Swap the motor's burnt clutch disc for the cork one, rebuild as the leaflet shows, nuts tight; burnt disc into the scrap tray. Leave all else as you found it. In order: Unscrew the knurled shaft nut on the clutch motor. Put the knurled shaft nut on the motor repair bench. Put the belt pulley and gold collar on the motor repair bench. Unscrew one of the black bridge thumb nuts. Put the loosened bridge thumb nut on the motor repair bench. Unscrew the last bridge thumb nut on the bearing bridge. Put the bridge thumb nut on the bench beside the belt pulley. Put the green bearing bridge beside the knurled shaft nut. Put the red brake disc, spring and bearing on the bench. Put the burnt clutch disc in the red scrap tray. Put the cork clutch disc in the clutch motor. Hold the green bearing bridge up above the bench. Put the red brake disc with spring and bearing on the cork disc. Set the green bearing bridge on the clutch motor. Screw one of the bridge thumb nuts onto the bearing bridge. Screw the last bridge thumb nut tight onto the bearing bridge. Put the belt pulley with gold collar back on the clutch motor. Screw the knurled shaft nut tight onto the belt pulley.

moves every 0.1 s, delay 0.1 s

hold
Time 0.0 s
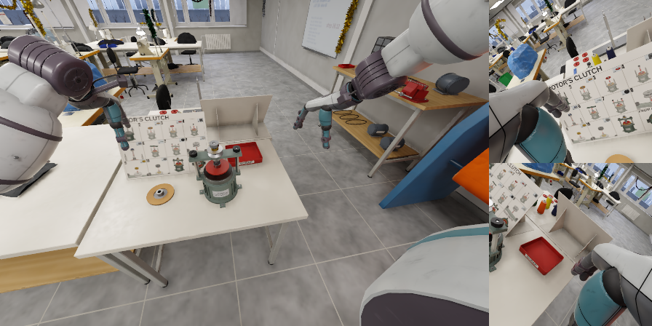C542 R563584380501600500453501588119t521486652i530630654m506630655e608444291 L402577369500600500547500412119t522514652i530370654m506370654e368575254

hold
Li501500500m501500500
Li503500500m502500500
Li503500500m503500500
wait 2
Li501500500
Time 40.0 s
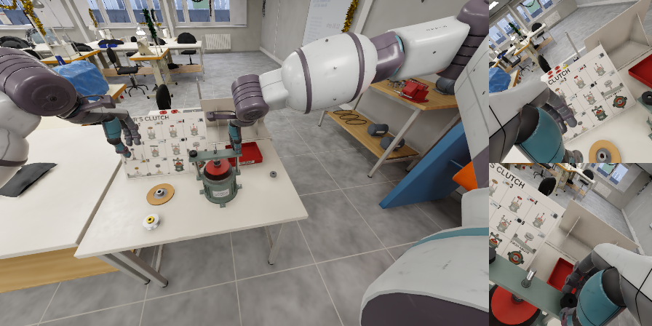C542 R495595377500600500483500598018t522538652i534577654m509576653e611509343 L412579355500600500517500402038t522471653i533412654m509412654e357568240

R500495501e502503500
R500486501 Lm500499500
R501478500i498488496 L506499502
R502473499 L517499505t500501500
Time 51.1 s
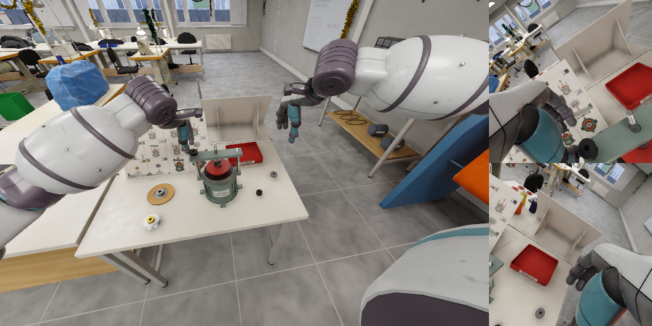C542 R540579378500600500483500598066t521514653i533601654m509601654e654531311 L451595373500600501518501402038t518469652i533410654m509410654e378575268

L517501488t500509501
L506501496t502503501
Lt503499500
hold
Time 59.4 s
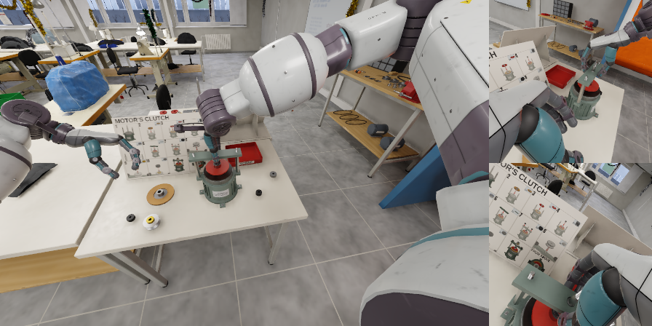C542 R474602374500600500483500598036t522530653i533586654m509586654e586501351 L403596349547575452438489422040t521472653i534412655m509411654e361575244

L513475513494514488500
L514475513494514488500
L514476513495513489500
L513479511495512490500
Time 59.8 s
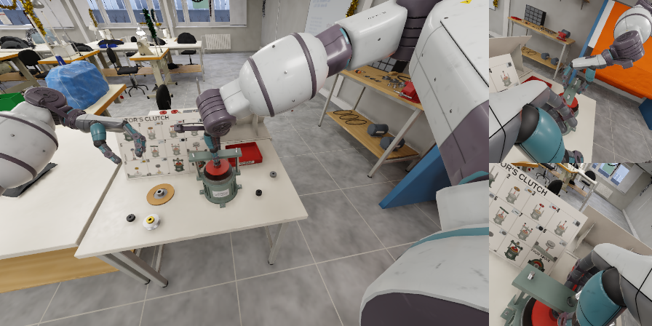C542 R474602374500600500483500598036t522530653i533586654m509586654e586501351 L409583354548560436421498438040t521472653i534412655m509411654e375570266

L508487507497508494500
L503496503
hold
hold
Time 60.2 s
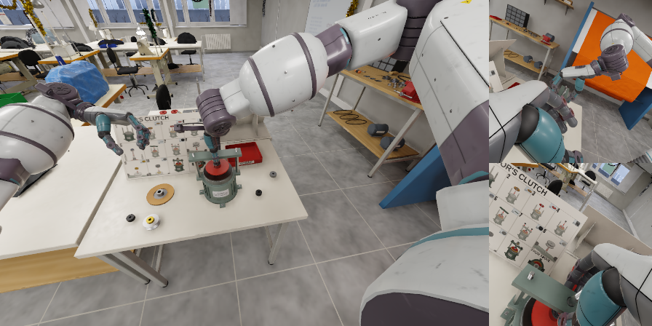C542 R474602374500600500483500598036t522530653i533586654m509586654e586501351 L411580356547556432417501444040t521472653i534412655m509411654e379568272

hold
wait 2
L500500501
hold
hold
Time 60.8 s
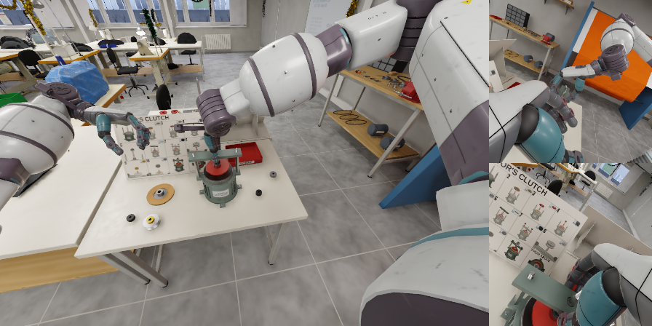C542 R474602374500600500483500598036t522530653i533586654m509586654e586501351 L411580356546556431417500444040t521472653i534412655m509411654e380568272

hold
Lt500501500i500498500m500501500
Lt500510502i498488502m499510496
Lt500524502i495473502m498530472
Rt501522495m500488496 Lt500534499i491468499m499530454
Lt500531497i493472496m502519453
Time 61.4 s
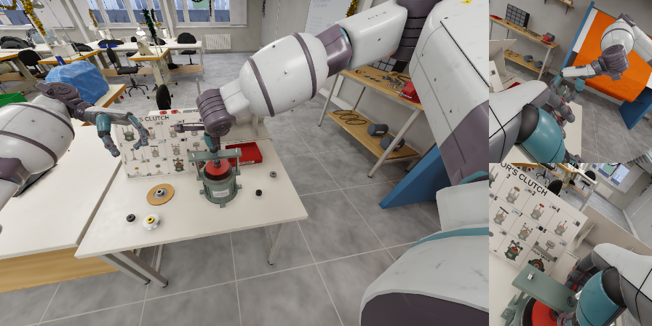C542 R474602374500600500483500598036t522530653i533586654m509586654e586501351 L411580356546556431417500444061t521494655i529386657m507440627e380568272

Lt500520497i493485496m501504470
Lm500503487
Lm500502492
hold
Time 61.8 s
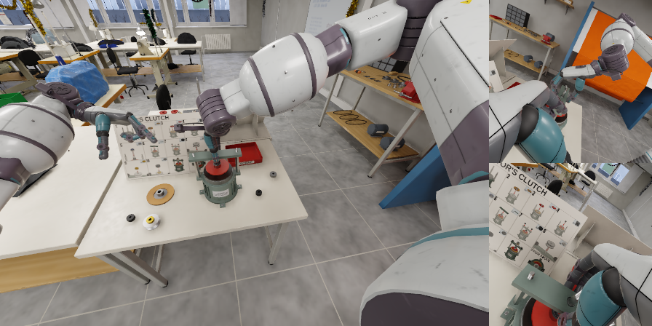C542 R474601374500600500483500598036t522529653i533586654m509586654e586501351 L411580356546556431417500444085t521514652i522371653m508446596e380568272

R500494500e502500499 Lt500492502i499502501m500500497
R500483500e504495497 Lt500488502i499506502e498498499
R499471500e506489494 Lt500486501i499509501
R499463500 Lt500489500i500510501
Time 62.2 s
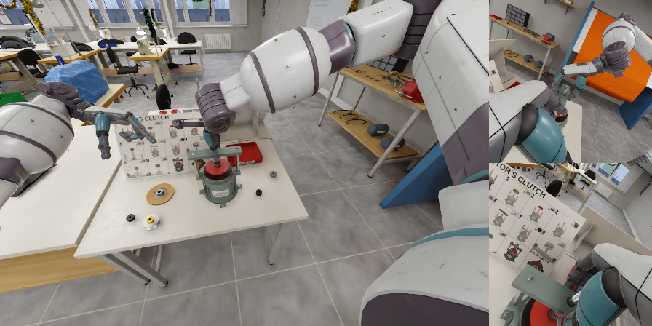C542 R474595374500600500483500598036t521529653i533586654m509586654e588499349 L411579356546556431417500444070t521502654i521378655m508446593e379567272

R501463499 L503498501t500491500i500510500
R502463500500499500500 L510493506t500491500i500509500
R510468502500496500500 L521492512t500490500i500510500
R525475504500493500500 L532497518t500490500i500510500
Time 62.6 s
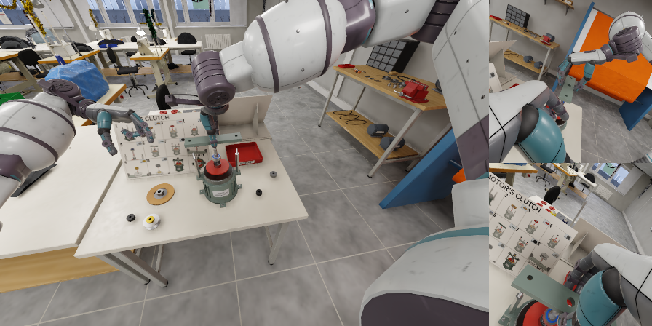C542 R475582374500600500481499598036t521529653i533586654m509586654e591494347 L414577358547556431417500444054t521492654i521389655m508446593e380567273

R540484506499491500500e553513483 L540503523t500491500i500511500e521499519
R550493508499489500500 L544507524t500499500i500504500e524500522
R554505508500488500500 L545511524500500500500t500496500i500505500m500500499e526501521
R552514507500488500500 L543514523t500502500i500501500m500499500e527502520
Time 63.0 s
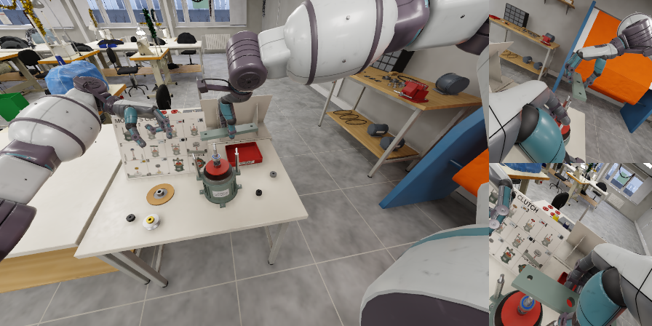C542 R492577377500600500468500595036t521529653i533586654m509586654e610498339 L431579367546556431417500444041t522484654i521399655m508446593e388566281

R547523506500489500500 L541515523t500498500i500504500e528502520
R543530506500489500500 L541517522t500498499i500504499e530502519
R539537505500489500500 L541520522t500488499i501512499m500500497e532502519
R534540505500488500500 L542521520t500499500i500501500m500501500e533502518
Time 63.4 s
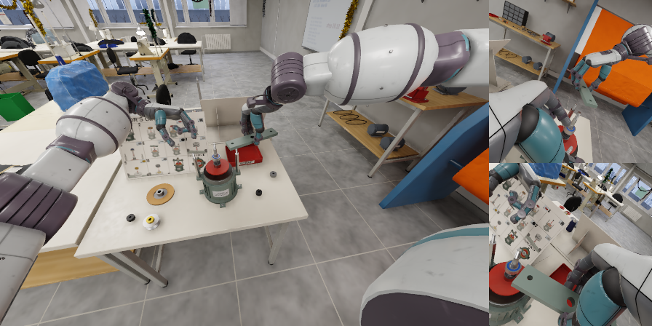C542 R513590380500600500450500587036t521529653i533586654m509586654e637517326 L451587378546555431417500444034t522480653i522406654m508445592e405567292

R529545504500488500500 L540525518t500501500e532505516
R524547504500489501500 L536527514m500500502e529506513
R520551502500489500500 L528529508t500501500
R515550502500489500500 L518528500
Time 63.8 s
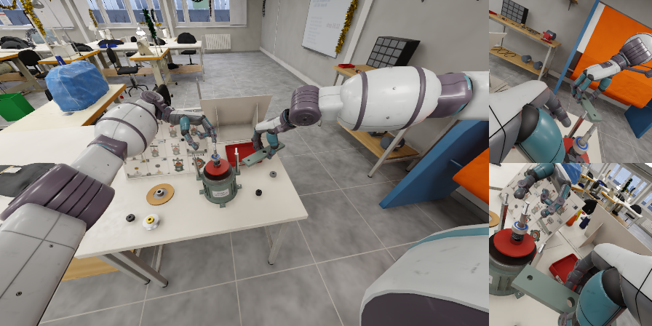C542 R524610381501600500436500576036t521529653i533586654m509586654e645528320 L466598384546556431417500445035t522480653i521404655m508446593e417569298

R511552501500488500500 L509528494
R508552501500488500500 L505524493
R506550501500489501500 L503516495
R504546501500490501500e489505513
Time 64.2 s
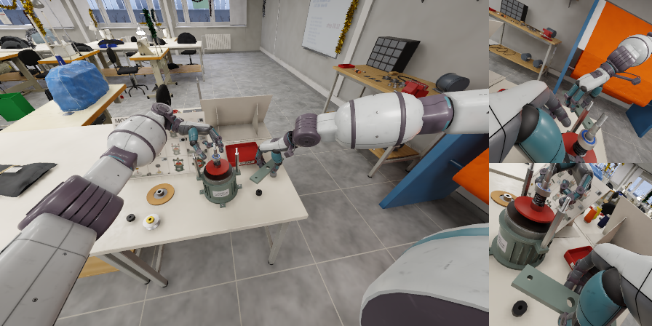C542 R528632381501600500423501564036t521529653i533586654m509586654e644531322 L470608382546556431417500444035t522480653i521404655m508446593e418576296

R503539500500493500500e489505513
R501530499500496500500
R500521499 L500500499
R500516500
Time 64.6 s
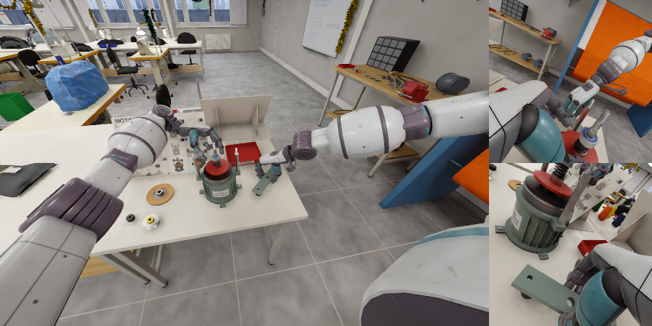C542 R529646381501600499419501558036t521529653i533586654m509586654e639532327 L470608382546556431417500444035t522480653i521404655m508446593e417576295

R500511500
R500505500
hold
R500499500500499500500
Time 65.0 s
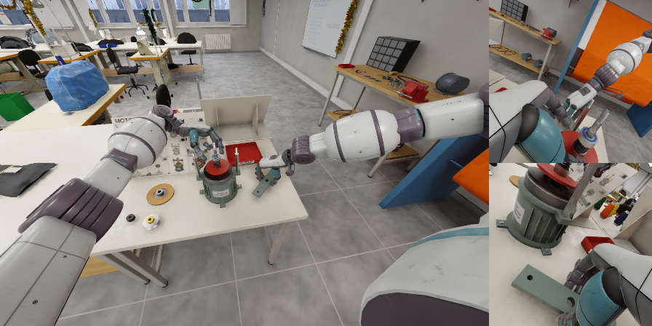C542 R529649381500600500419501558036t521529653i533586654m509586654e638533328 L470608382546556431417500444035t522480653i521404655m508446593e417577295

hold
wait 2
R500501500
R500502500
R500499500
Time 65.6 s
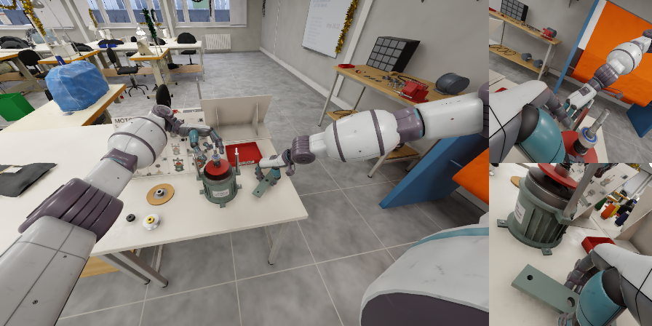C542 R529650382500600500418500557036t521529653i533586654m509586654e638533329 L470608382546556431417500444035t522480653i521404655m508446593e417577295

hold
hold
hold
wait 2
R500499500t502518496i499491498m499491497 L503504494t500498500i500502500
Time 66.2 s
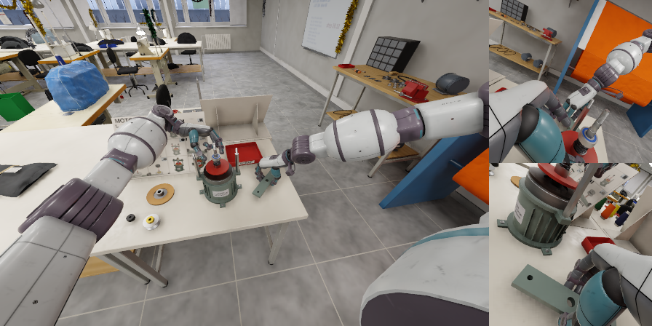C542 R529649381500600499418501557036t521529653i533586654m509586654e638533328 L470608382546556431417500444035t522480653i521404655m508446593e417577295

Rt501507499i500497499m500496499 L507509489t500495500i500505500
Rt500499500i500501500m500501500 L508511486t500492500i501508500
L507510488t500489500i501510500
Ri500501500m500501500 L505510492t500489500i501511500
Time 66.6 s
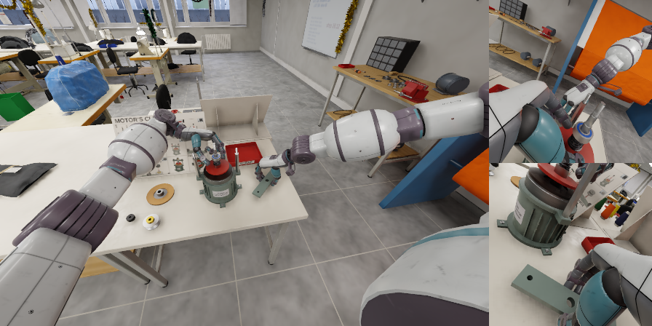C542 R529649382500600499418501557040t521527653i533587654m509587655e638533328 L473612377546556431417500444024t522473653i522411655m508446593e413583291

R500498500t500500499i500501500m500501500 L504508496t500490500i501511500
R500488500t500498500i500503500m500503500 L501505499t500490500i501511500
R500478500t500494500i500506500m500506500 L500504500t499497500i500505500
R501470500496499502500t500492500i500508500m500508500 Lt498498499i500504499
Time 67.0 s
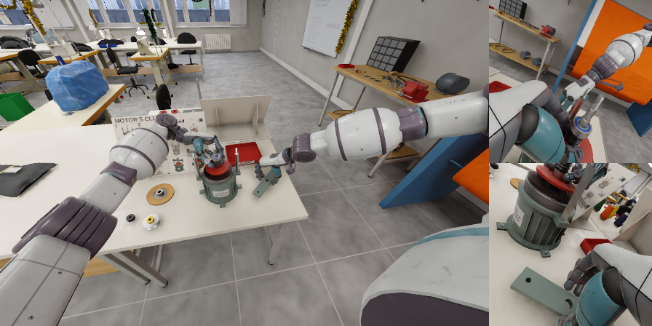C542 R529644382500600500418500558045t521525653i533590655m509591655e640531327 L473615376546556431417500444011t524465654i523420656m508446593e413585290

R502467501492498503500t500494500e509491490 Lt498489496i502513496m500500496
R503467503490497505500t500498500e510500489 Lt500481493i504521492
R504469502488495506500e510506490 Lt500478493i504523492m500500496
R505468502486495506500e507506493 Lt500477493i504523492m500500496
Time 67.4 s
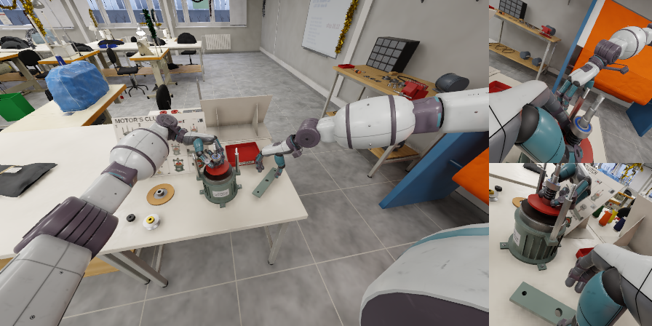C542 R530631381494599486415502553057t521520653i533596655m509597655e644531322 L474615376546556431417500444010t524464653i524422655m508445589e413585290

R505464502484494507500e504503496 Lt499478493m500500496
R506462502483494508500 Lm500500496
R507461502483494508500 Lm500500496
R508462502483494508500
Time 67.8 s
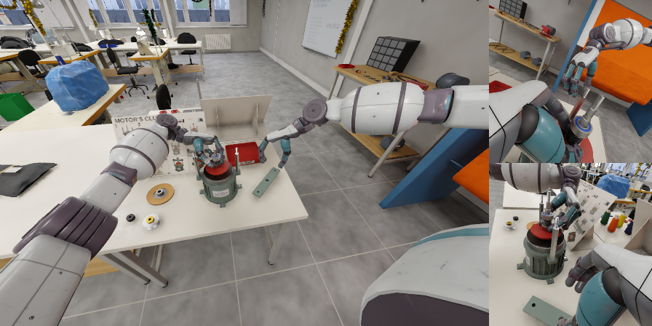C542 R532614381486592464411504545056t521520653i533596655m509597655e646531321 L474615376546556431417500444010t524464653i524422655m508445584e413585290

R508462501483493508500 Lm500500496
R508463501482493508500
R509463501482493508500 Lm500499497
R509463501483494507500
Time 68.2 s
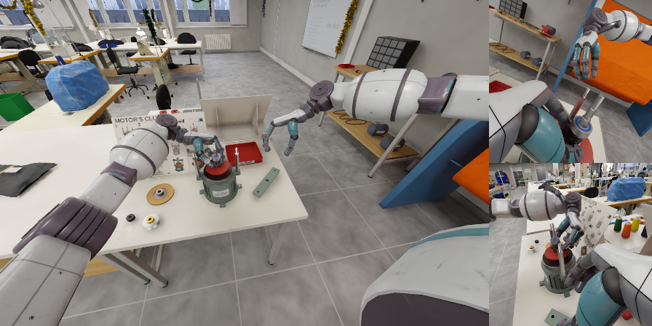C542 R535598380481579441406503535056t521520653i533596655m509597655e643529323 L474615376546556431417500444010t524464653i524422655m509445580e413585290

R509464500483494507500
R509466500483494507500
R508469500484494507500
R506477500488495505500
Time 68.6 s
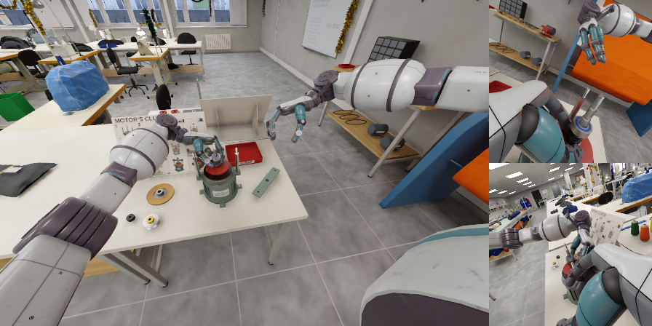C542 R539584379479563426404501528056t521520653i533596655m509597655e640528326 L474615376546556431417500444010t524464653i524422655m509444579e413585290

R503489500493497502500
hold
hold
hold
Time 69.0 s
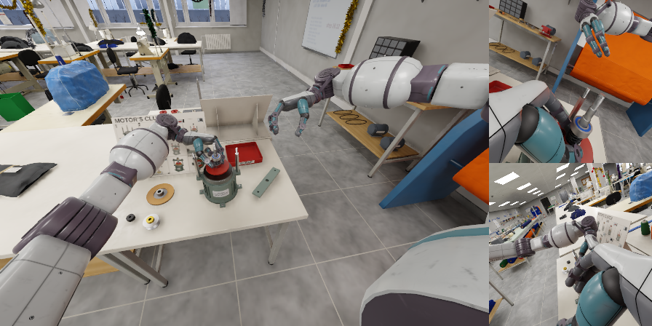C542 R540579379480556420403500525056t521520653i533596655m509597655e638527328 L474615376546556431417500444010t524464653i524422655m509444579e413585290

hold
Rt500499500i500501500m500499500
Rt500493501i498509502m499490496
Rt500481502i494521502m498472478
Rt500472499i491526499m498462456
Rt500475497i490522496m500470451
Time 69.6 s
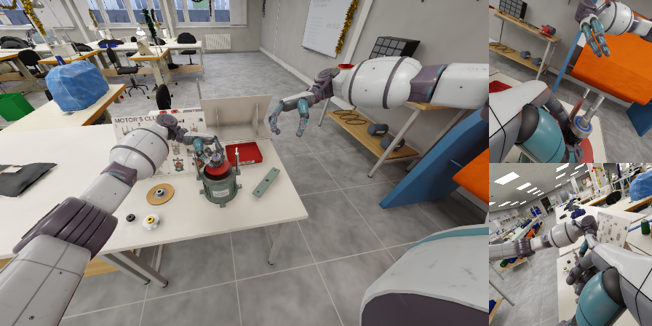C542 R540579379480556420403500525067t521507655i530613657m508575640e638527328 L474615376546556431417500444010t524464653i524422655m509444579e413585290

Rt500484497m501487463
hold
Rm501500492
hold
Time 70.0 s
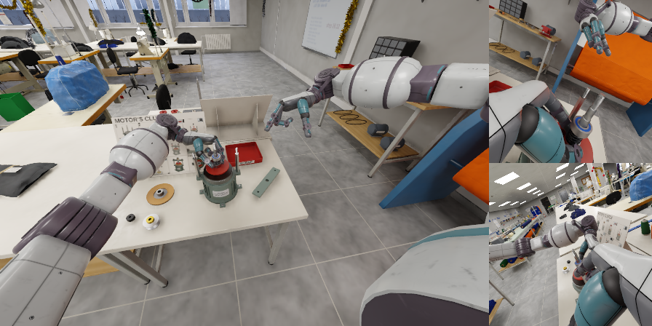C542 R540579379480556420403500525085t521486652i521629653m508554595e638527328 L474615376546556431417500444010t524464653i524422655m509444579e413585290

Rm500500499
hold
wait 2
L500497500498500503500
L500492500497500505500
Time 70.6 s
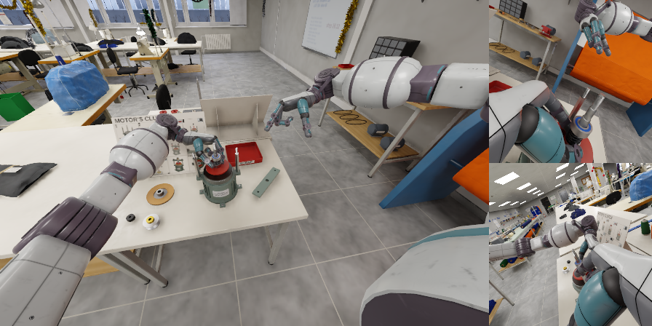C542 R540579379480556420403500525086t521486652i521629653m508554593e638527328 L474614376545556430417498444010t523464653i524422655m509444579e413585290

L500482500
L500475500499500501500e494487502
L500468500
L500467501
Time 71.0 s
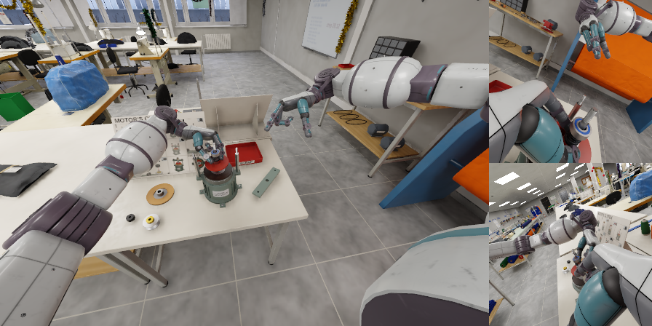C542 R540579379480556420403500525086t521486652i521629653m508554593e638527328 L474605375544556429417494444010t519463652i524422655m509444579e410580291

L500479501
Lt505479494i503524492m500500499
hold
hold
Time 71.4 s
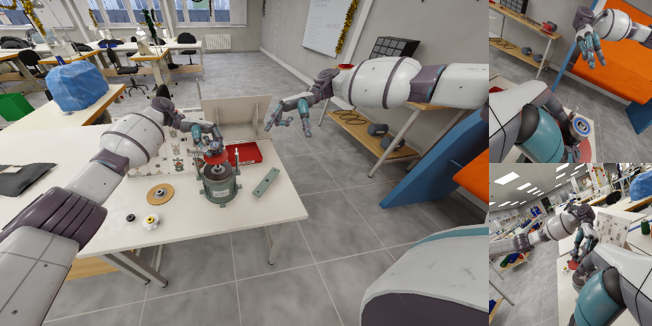C542 R540579379480556420403500525086t521486652i521629653m508554593e638527328 L474600376544556429417494444010t520464653i523422655m509444579e410578291

hold
hold
Lt505477494i504523492
hold
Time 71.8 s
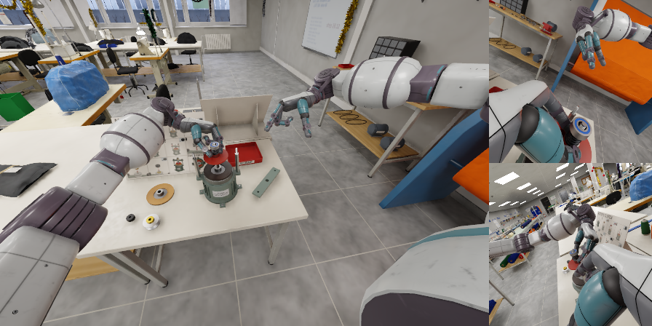C542 R540579379480556420403500525086t521486652i521629653m508554593e638527328 L474600376544556429417494444010t520464653i523422655m509444578e410578291

hold
hold
hold
hold
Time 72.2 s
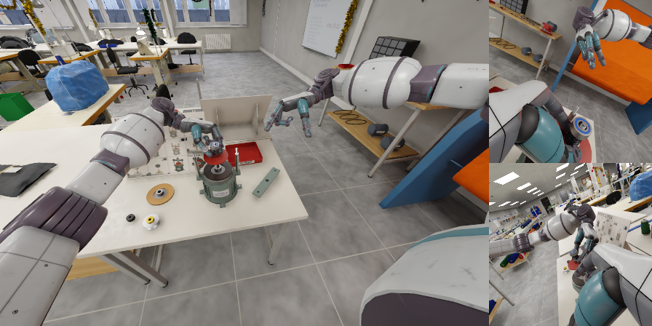C542 R540579379480556420403500525086t521486652i521629653m508554593e638527328 L474600376544556429417494444010t521464653i524422655m509444578e410578291

R500500500
hold
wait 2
Lt506477493
hold
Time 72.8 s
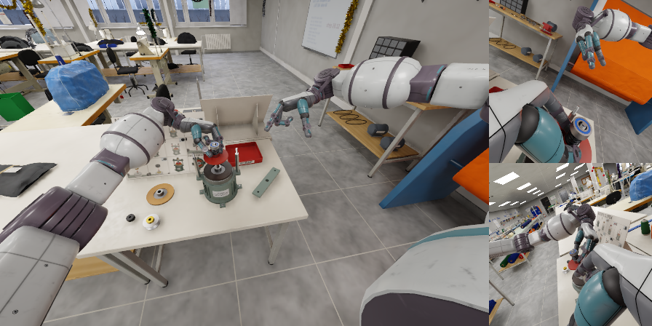C542 R540579379480556420403500525086t521486652i521629653m508554593e638527328 L474600376544556429417494444010t521464653i524422655m509444578e410578291

hold
hold
hold
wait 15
Rt500502501i500493502 L499487499
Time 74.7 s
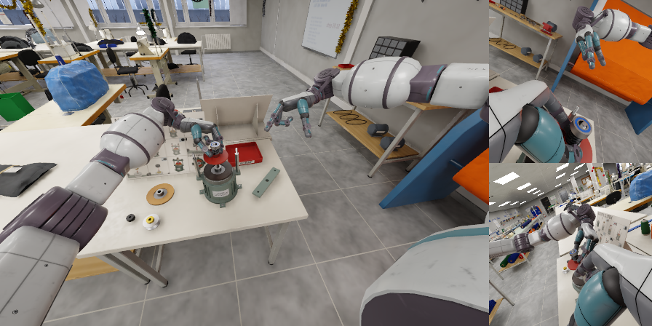C542 R540579379480556420403500525086t521486652i521629653m508554593e638527328 L474600376544556429417494444010t523464653i524422655m509444578e410578291

R498500500t500505502i500489502 L499474499
R489499503t500508501i500487501 L500465500
R478499506t500510501i500489500e486499512 L500464500e495482503
R465500510t500510500i500490500e479500518 L500463500
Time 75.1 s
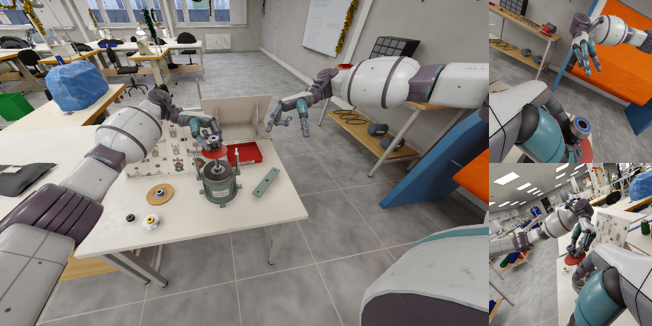C542 R537579380480556420403500525072t521493653i521616655m508554593e635526331 L474590376544556429417494444010t523464653i524422655m509444578e408573292

R456502512t500511500i500490500e474505523 L498464499
R450503512t500511500i500489500e470506525 L493468494
R449505512t500511500i500489500 L485474487
R449508511t500511500i500495500 L474491477500500499500
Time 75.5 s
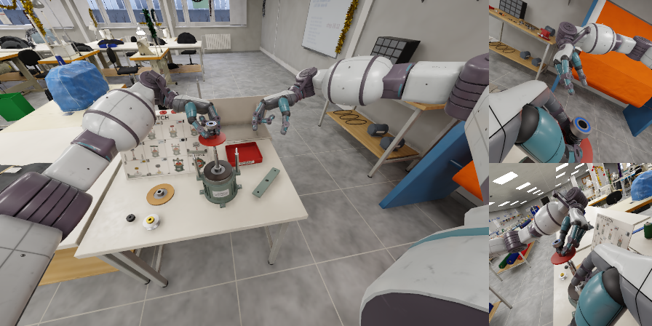C542 R518580385480556419403500524052t521506653i521603655m508554593e621528341 L472576374544556429417494444010t523464653i524422655m509444578e403568290

R449509510t500511500i500495500e467513521 L467506471501500499500
R450514508t500501500e467515519 L465522469e467523468
R451518507t500506500i501488499m500500497e466514518 L467530471500500499500e472523467
R454521505t500501500i500499500m500499500e466513516 L470535474500500498500e477522469
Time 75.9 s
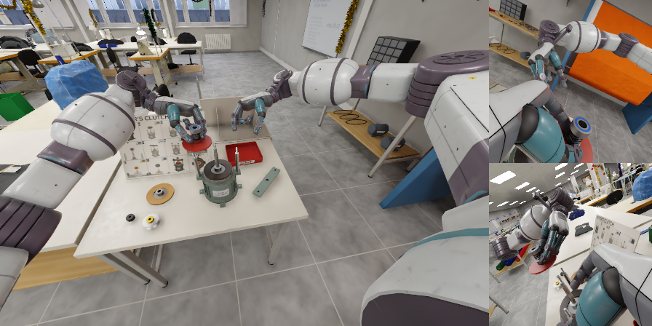C542 R500584388481556419403501524039t521516653i521597655m508554593e611531348 L461578363544557430417495444010t523464653i524422655m509444578e393574282

R458530501t500504500m500500501e469517514 L473542476e482525471
R465536496e475519510 L476544479e486524474
R473540492 L478545482500500499500e489522477
R485538489 L481547483e493522479
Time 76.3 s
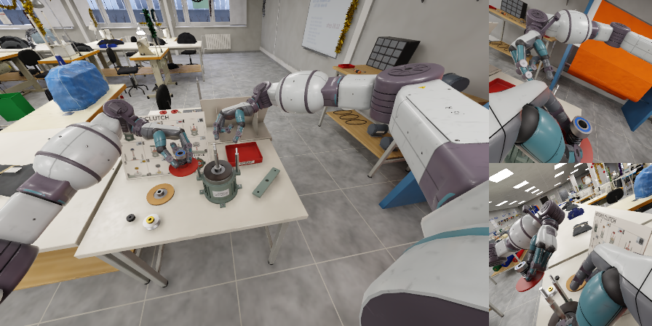C542 R480598389480556419403500524036t521519653i522596655m508554593e595541355 L448598352545556431417497444010t523464653i524422655m509444578e383587266

R493533489 L484548485e496521481
R498527491 L487549487501501500500e499519485
R498523491 L489552490e503518488
R499512495 L491552493501500499500e506518491
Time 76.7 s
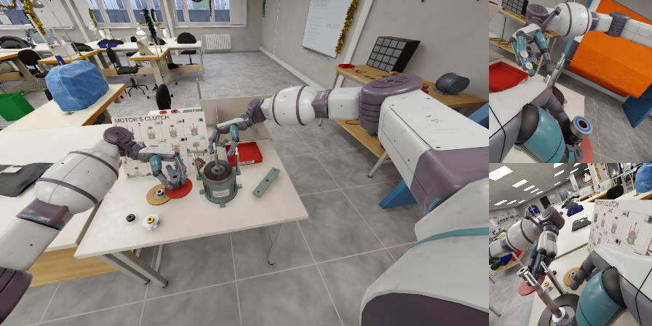C542 R477611384480556420403500524036t521519653i521596655m508554593e593546355 L441619346546556431417499444010t523464653i524422655m509444578e382596259

L492552494e508517493
L495549495e509516497
L497543498e510513501
L500534499e510510502
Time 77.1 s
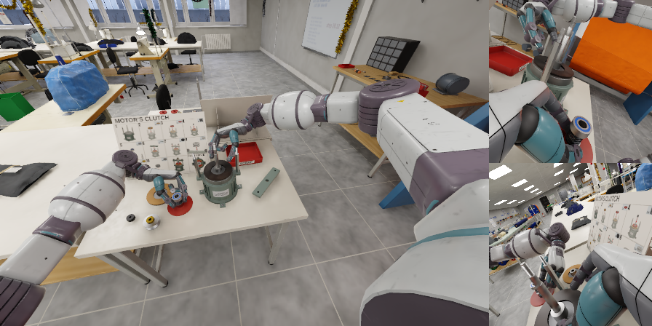C542 R477614383480556420403500524036t521519653i521596655m508554593e594547355 L438641344547556431417500444010t523464653i524422655m509444578e386603258

L500525500501500500500e508506502
L500519500e506504502
L500516500
L500508500
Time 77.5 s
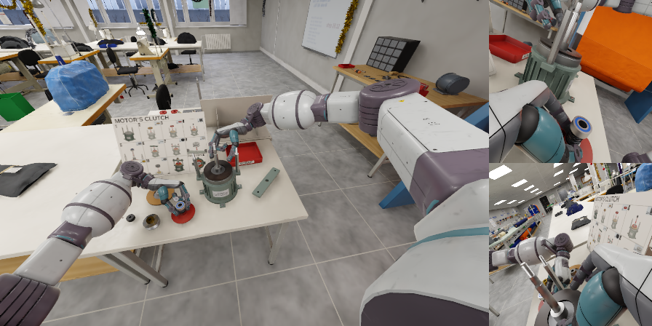C542 R477614383480556420403500524036t521519653i521596655m508554593e594546355 L438652344547556432417500444010t523464653i524422655m509444578e390605259

hold
Lt501477493
hold
R499501500t500501500i500498500 Lt500483495i502517494
R498504493t500505500i500495500 Lt500494499i501506499
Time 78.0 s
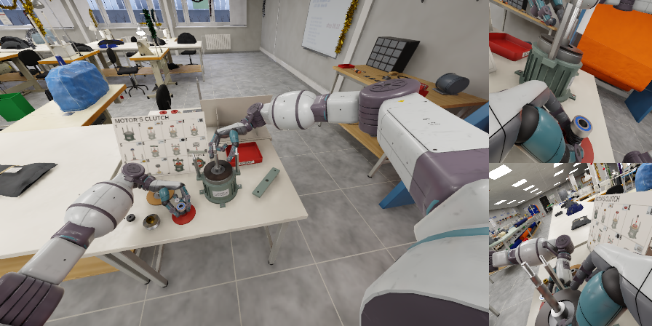C542 R477614384480556420403500524036t521519653i521596655m508554593e593547355 L438653344547556432417501444010t525464653i524422655m509444578e390605259

R496508486t500508500i501491500 Lt500501500i500499500
R495511483t500511500i501489500
R496511485t500511500i501489500 Lt500501500i500499500
R497510489t500511500i501489500 L500501499
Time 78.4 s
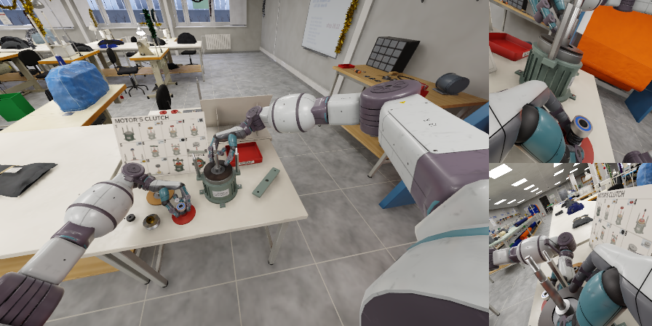C542 R475617378480556420403500524021t521528653i523586655m508554593e595548354 L438653344547556432417501444013t525466654i524421655m509444578e390605259

R498508494t500510500i501495500 L499500500t499503500i499497500
R499506497t500506500i500499500 L495494506t498506500i498492500m500501504
R500504499t500506498i501492498m500500498 L491486513t497511499i497487499m500500507
Rt500513495i502483494m500499496 L488481517500498500500t498510499i498487499m500499508
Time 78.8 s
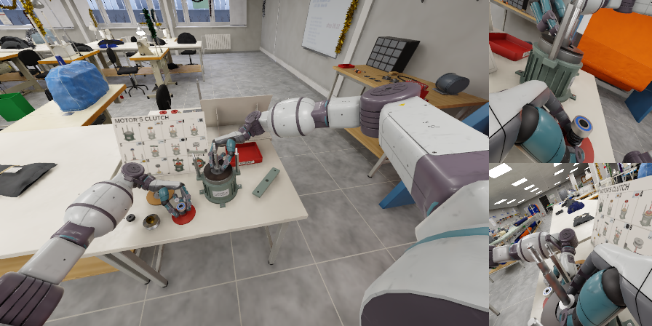C542 R474620376480556420403500524011t522536654i523581655m508554593e595549354 L437651346547556432417500444020t524470654i523415655m509445581e390603262

Rt501520493i504476492 L486482516500494500500t498509500i499490500m500500508
Rm500500496 L482485513500489500500t499504500i500495500m500501506
Rt501522493m500500496 L479489509500484500500t499502500m500501505
Ri503477492m500500496 L477492507500481500500e477501472
